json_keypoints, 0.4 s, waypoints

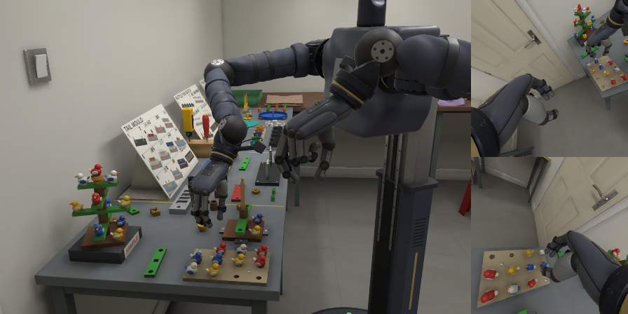R 521 96 935, -3 4 -100, 87 50 0, 27, tips 15 26 124, 23 68 125, 6 68 125, -10 40 66, -21 39 59. L 418 370 1132, 0 0 -100, -96 29 0, 28, tips 14 -25 125, 23 -68 125, 6 -68 125, -10 -40 66, -21 -39 60. Base. Camera 717 947 1374, -28 -91 -31, -95 30 -3
{"right": {"points": [524.0, 90.7, 1055.3, 500.3, 84.3, 935.5, 541.0, 107.5, 935.4], "thumb": [15.0, 25.9, 124.5], "index": [23.5, 68.0, 125.0], "middle": [6.3, 67.6, 125.5], "ring": [-9.8, 40.1, 65.9], "little": [-21.5, 39.2, 59.3]}, "left": {"points": [418.6, 370.3, 1252.3, 395.5, 377.1, 1132.4, 441.1, 363.1, 1132.3], "thumb": [14.4, -25.4, 124.7], "index": [23.4, -68.4, 125.2], "middle": [6.3, -67.9, 125.4], "ring": [-9.8, -40.1, 65.9], "little": [-21.0, -39.2, 59.6]}, "base": [0.0, 0.0, 0.000]}

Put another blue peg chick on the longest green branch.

{"right": {"points": [515.6, 98.7, 981.0, 497.9, 84.2, 860.9, 534.1, 114.0, 861.1], "thumb": [15.3, 25.6, 124.3], "index": [23.5, 68.1, 125.0], "middle": [6.2, 67.7, 124.9], "ring": [-9.9, 40.2, 66.0], "little": [-21.5, 39.1, 59.6]}, "left": {"points": [420.1, 370.0, 1251.1, 396.8, 376.8, 1131.2, 442.6, 362.7, 1131.0], "thumb": [14.5, -25.5, 124.7], "index": [24.0, -68.2, 126.0], "middle": [6.3, -67.1, 125.4], "ring": [-9.9, -40.0, 65.9], "little": [-21.5, -39.3, 59.1]}, "base": [-0.2, 0.0, 0.000]}
